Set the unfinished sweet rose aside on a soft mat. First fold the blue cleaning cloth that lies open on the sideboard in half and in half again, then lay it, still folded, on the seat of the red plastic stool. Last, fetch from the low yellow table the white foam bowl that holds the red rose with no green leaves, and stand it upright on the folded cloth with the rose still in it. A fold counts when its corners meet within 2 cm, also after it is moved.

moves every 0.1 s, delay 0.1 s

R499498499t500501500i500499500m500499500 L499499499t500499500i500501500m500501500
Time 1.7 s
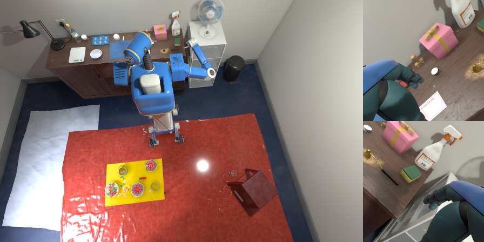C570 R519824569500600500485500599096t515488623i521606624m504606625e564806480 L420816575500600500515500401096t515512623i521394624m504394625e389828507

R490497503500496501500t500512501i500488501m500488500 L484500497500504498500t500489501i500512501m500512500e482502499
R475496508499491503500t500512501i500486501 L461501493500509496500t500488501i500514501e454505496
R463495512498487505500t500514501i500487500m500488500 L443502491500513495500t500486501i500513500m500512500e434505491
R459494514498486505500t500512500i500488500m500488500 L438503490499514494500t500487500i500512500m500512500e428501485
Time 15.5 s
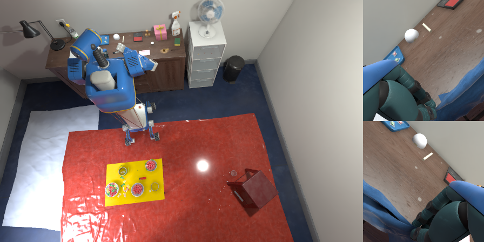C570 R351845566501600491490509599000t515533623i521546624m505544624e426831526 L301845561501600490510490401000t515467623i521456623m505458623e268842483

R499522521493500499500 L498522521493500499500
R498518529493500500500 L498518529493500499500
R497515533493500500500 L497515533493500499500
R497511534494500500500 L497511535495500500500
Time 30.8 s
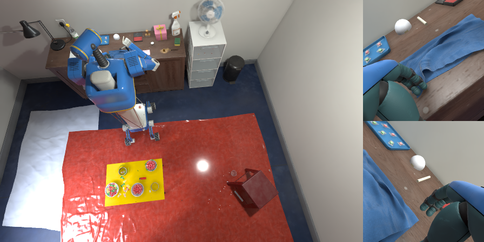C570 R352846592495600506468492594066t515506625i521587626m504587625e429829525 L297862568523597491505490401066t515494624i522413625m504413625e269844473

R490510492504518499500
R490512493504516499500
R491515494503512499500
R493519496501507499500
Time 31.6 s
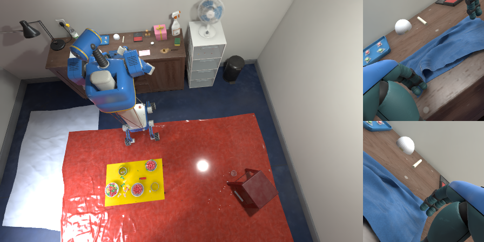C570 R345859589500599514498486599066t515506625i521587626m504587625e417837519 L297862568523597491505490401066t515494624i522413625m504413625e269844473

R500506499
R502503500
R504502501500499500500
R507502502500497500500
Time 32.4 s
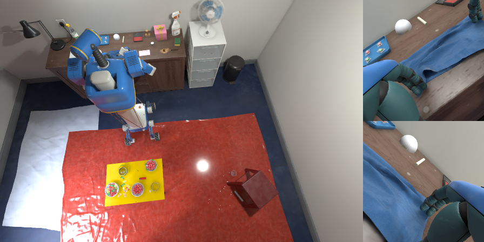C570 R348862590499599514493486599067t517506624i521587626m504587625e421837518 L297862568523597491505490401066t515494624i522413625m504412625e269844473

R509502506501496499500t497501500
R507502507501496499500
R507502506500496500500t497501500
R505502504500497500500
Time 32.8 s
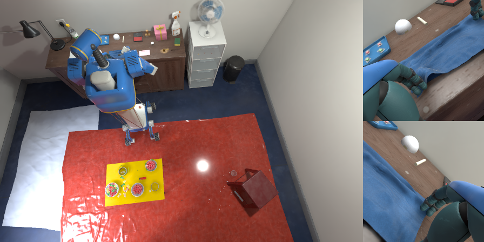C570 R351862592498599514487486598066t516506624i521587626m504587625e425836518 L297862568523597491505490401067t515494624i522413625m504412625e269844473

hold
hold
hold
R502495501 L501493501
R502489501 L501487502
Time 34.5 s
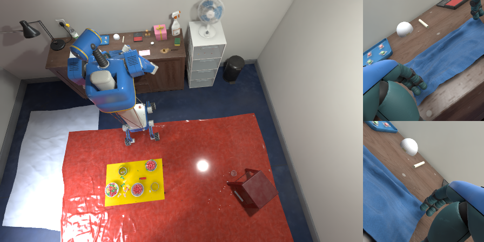C570 R352859593498599513485487598065t514507624i521587626m504587625e426834520 L297859569523597491505489401065t515493624i522413625m504413626e268844475

R495485510t500511500i500489500m500488500 L503486529501501501500t500488500i500511500m500512500
R495489511498500500500t500510500m500495500 L504490532502501503500t500491500i500506500
R494494512496499499500t500502500i500494500m500495500 L504494534503501507500t500498500i500506500m500506500
R494498513495498499500t500503500i500495500m500496500 L504498534505502510500t500498500i500505500
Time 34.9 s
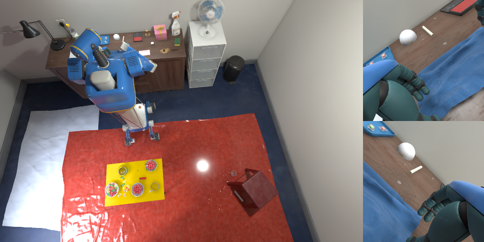C570 R350854598498599512484488598038t515521625i521574626m504573625e423832524 L298854581520598492504491401037t515478624i521427626m504427626e269840486

R494501513494498499500t500502499i500497499m500498499 L505501534506502511500t500501500i500501500m500501500
R495502512494498499500t501515497i500490498m500495499e491490515 L505502532505502511500t501491499i499506499m500503499
R496504509495499499500t500505499i500496499m500498499 L504503527505502509500t500497500i500501500m500501500
R497506507497499500500t501512497i500491498m500495499 L503506519504501507500t500492499i500506499m500504499
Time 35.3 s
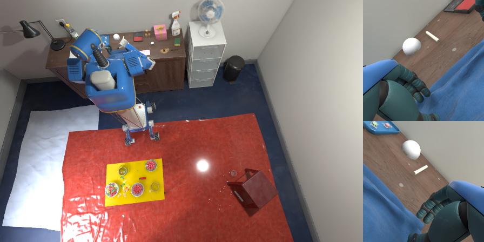C570 R347856603500600503481497598023t516529623i521566624m504568625e419829530 L299855596504600498502498400028t516475624i521432625m504431625e271835497

R498508503498499500500t499494502i500504501m500502501 L501509509t500502500i500498500m500499500
R499510500m500502501 L500510502m500499500
R500512498t499492502 L500512499t500504501
R501512498 L501511498
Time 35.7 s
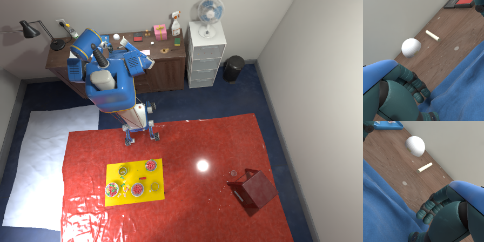C570 R346860604500600500481500598027t515526624i521568625m504569625e417828531 L299860600500600500502500400029t515475624i521431625m504431625e272834500

Ri500501500 L500507498
R500501499 L500502499
hold
hold
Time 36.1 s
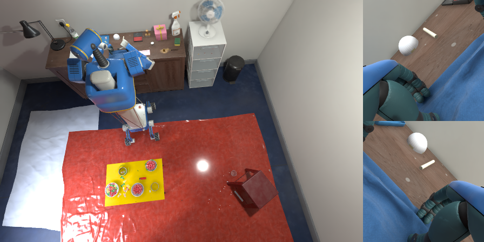C570 R346863604500600500481500598030t515525625i521569625m504569625e417829530 L299863600500600500502500400030t515476625i521431625m504431625e272835499

hold
hold
hold
L500497499
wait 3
Rt500506500i500496500m500495500 L501500499t500494500i500504500m500505500
R500498500 L501501500
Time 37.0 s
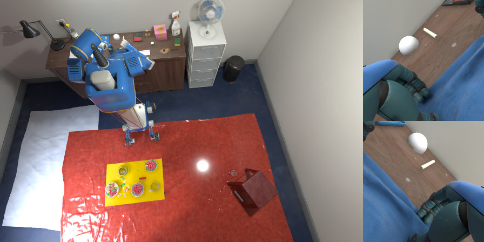C570 R346863604500600500481500598029t515525625i521569625m504569625e417829530 L299862600500600501502501400030t515476625i521431625m504431625e272835499

Rt500506500i500496500m500495500 L500501500t500494500i500504500m500505500
R500498501t500505500i500496500m500495500 Lt500495500i500504500m500505500
R500499501t500505500i500496500m500495500 L500498501t500495500i500504500m500505500
R500499502t500505500i500495500m500495500 L500498502t500495500i500504500m500505500
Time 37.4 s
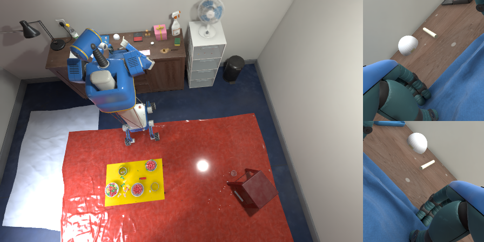C570 R346863605500600500481500598017t515531625i521564625m504563625e417829530 L299863600500600500502500400018t515469625i521436625m504437625e273835499

R500498502t500505500i500495500m500495500 L501498503t500495500i500505500m500505500
R499498502t500505500i500495500m500495500 L501499502t500495500i500505500m500505500
R499498502t500505500i500495500m500495500 L500499502t500495500i500505500m500505500
R500499502t500505500i500495500m500495500 L500499502t500495500i500505500m500505500
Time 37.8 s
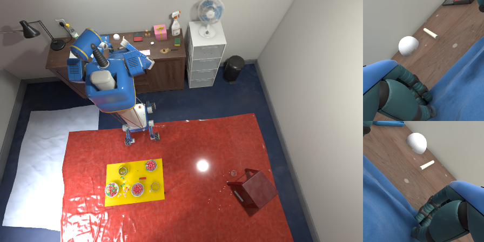C570 R346863606500600500481500598005t515537625i521558625m504556625e417829531 L299863601500600501502501400006t516463625i521441625m504444625e273835500

R500499502t500506500i500495500m500495500 L500498502t499495500i500505500m500505500
R500499501t500506500i500494500m500495500 L500498502t499494500i500505500m500505500
Rt500507499i500494499m500494499 Lt500494500i500506500m500505500
R500499500t500504499i500493499m500496499 Li500506499
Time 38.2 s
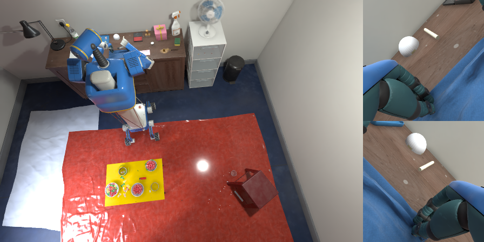C570 R346863607500600500481500598000t515540626i521554626m504552626e416828531 L299863602500600500502500400000t515458625i521446626m504449626e273834501

Rt502520493i498486495m500492496 Lt501490497i499508497m500505498
Rt504535485i497478490m501487493 Lt502475490i498517493m501509495
Rt506545477i496472485m502484491 Lt505462482i497524488m502513493
Lt506460478i497527486m502514492
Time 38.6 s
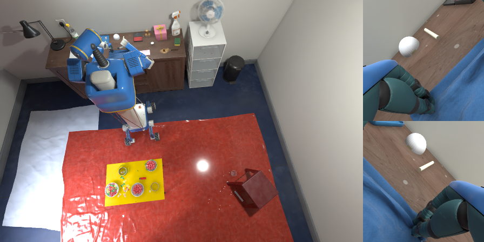C570 R346863607500600500481500598000t514540626i521551626m503550626e416828532 L299863603500600500502500400000t514456625i521449626m504452626e273834501

hold
Li496526486m502511493
hold
hold
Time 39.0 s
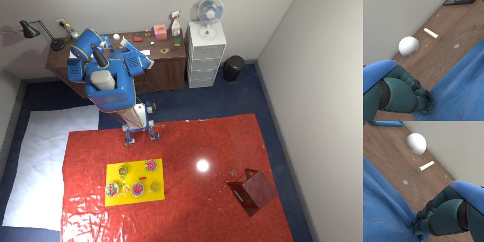C570 R346863607500600500481500598000t514543625i522549625m502550626e416828532 L299863602500600501502501400000t514452624i522450626m504454625e273834501

R500495500 L501496500t505469484i496522489m501508494
R500492502 L501492499t503493496i499504497m500493499
R500491503 L501490499t501520501i500482501m500481500
R501491503 L500490499t502527501i500479500m501473501
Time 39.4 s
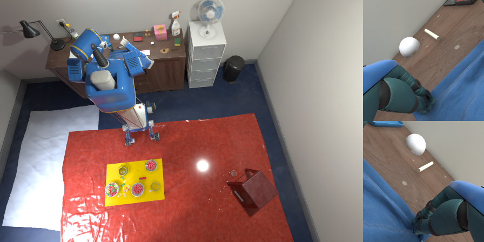C570 R346861608500600500481500598000t514544625i522550625m502550626e416828532 L299862603500600501502501400000t514452624i522449626m503452624e273834501

R500491503 L501490499i500482500m500482501
R500491504 L501490498t500517499i499487499m500487500
R500492504 L501491498t500509499
R500492504 L502491498
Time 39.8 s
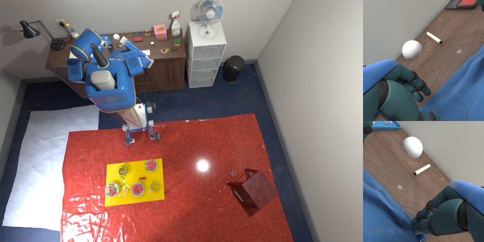C570 R346858609500600500481500598000t514544625i522550625m502550626e415826534 L299858602500600501502501400036t515478625i522427626m504427625e273833502

R500492504 L502490498t500502500
R500493504 L502491497
L501494498
R500498500
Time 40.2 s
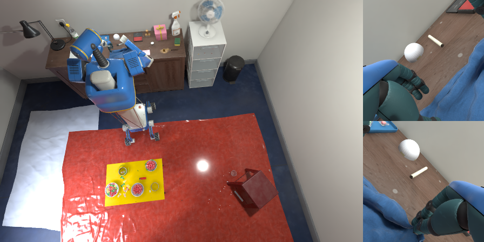C570 R346856611500600500481500598000t514544625i522550625m502550626e414825535 L300855602500600501502501400044t515483624i521424625m504424625e273833503

hold
R500498499
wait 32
L506503499500503500500
L512507498500505500500
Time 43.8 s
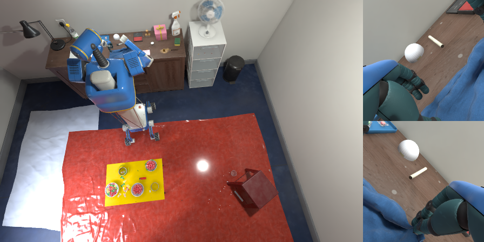C570 R346856612500600500481500598000t514544625i522550625m502550626e414825535 L300855602500600501502501400044t515483624i521424625m504424625e273833503

L513510498500505500500
L509510498500504500500
L505509499
L501508499
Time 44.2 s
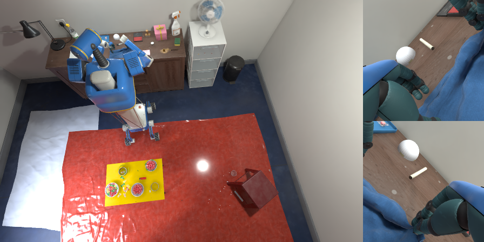C570 R346856612500600500481500598000t514544625i522550625m502550626e414825535 L304859602500600500495500400044t515483624i521424625m504424625e274833502

L500508499
L500508499
hold
L500500499
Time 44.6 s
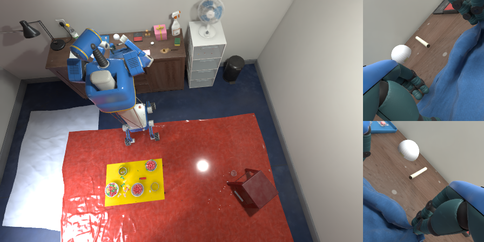C570 R346856612500600500481500598000t514544625i522550625m502550626e414825535 L305863602500600500495500400044t515483624i521424625m504424625e275834501

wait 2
L500499500t500495500i500504500m500504500
L500499500499500500500i500505500
L500499501t500495500m500504500
L500499502t500496500i500504500m500504500
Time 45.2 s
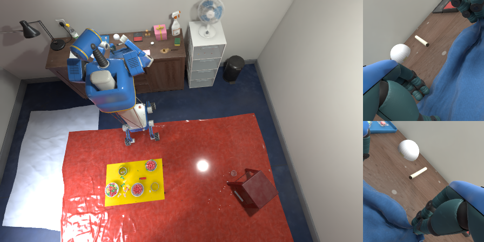C570 R346856612500600500481500598000t514544625i522550625m502550626e414825535 L305863602500600500495500400038t515479624i521427625m504426625e275834502

L501499502t500497500i500504500m500504500
L501498502t500497500i500504500m500504500
L500498502t500497500i500504500m500504500
L500499502t500496500i500504500m500504500
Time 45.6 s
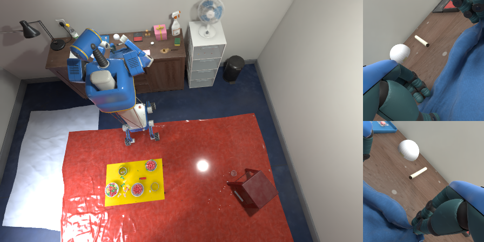C570 R346856612500600500481500598000t514544625i522550625m502550626e414825535 L305863603500600499495499400029t515476624i521432625m504431625e275833503

L501499502i500504500m500504500
L501498502t500496500i500504500m500504500
L500498502t500496500i500504500m500504500
L500499503t500496500i500505500m500504500
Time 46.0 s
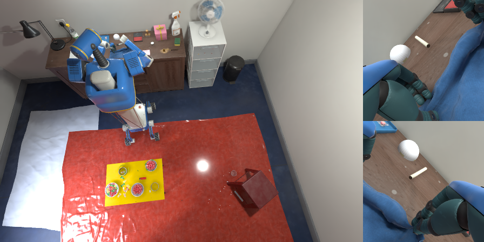C570 R346856612500600500481500598000t514544625i522550625m502550626e414825535 L305863604500600499495499400021t516472624i521436625m504436625e275833504

L500499503t499496500i500505500m500504500
L501498502t499496500i500505500m500504500
L501499502t500496500i500505500m500504500
L500499502t500496500i500505500m500505500
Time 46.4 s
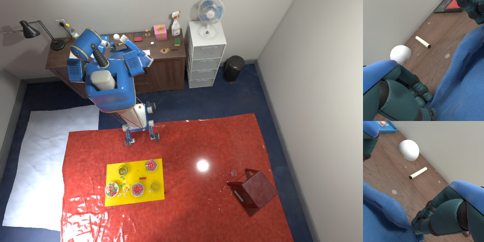C570 R346856612500600500481500598000t514544625i522550625m502550626e414825535 L305863606500600499495499400011t515467624i521442625m504441625e276832505

Lt500495500i500505500m500505500
Lt500495500i500506500m500505500
Lt500495500i500506499m500505500
Lt500494500i500506499m500505500
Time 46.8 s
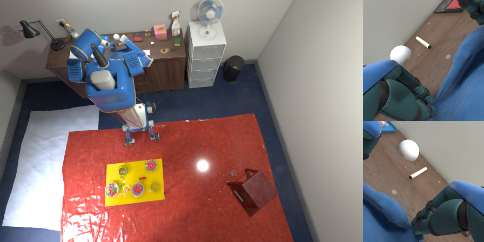C570 R346856612500600500481500598000t514544625i522550625m502550626e414825535 L305863606500600499495499400001t515463625i522448626m504447625e276832505

Lt500492500m500506500
Lt501490497i499506498m501503499
Lt502475490i497516493m501508496
Lt504462481i496524488m502512493
